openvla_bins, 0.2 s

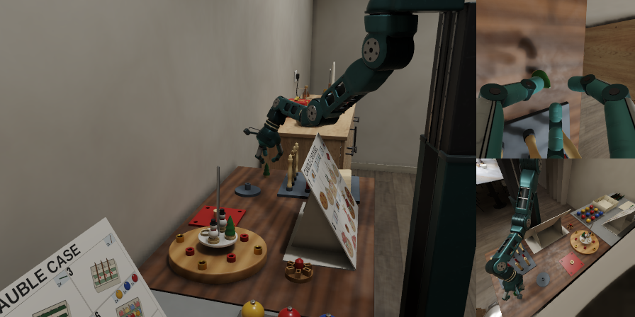R 121 -4 1789, 0 72 69, 73 -47 49, 37, tips 0 -26 153, 23 13 153, -23 13 153. Base. Camera 612, -1 -96 -29

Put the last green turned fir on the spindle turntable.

127 140 132 128 128 128 46 128 129 128 127 128 128 129 127 128 128 128 128
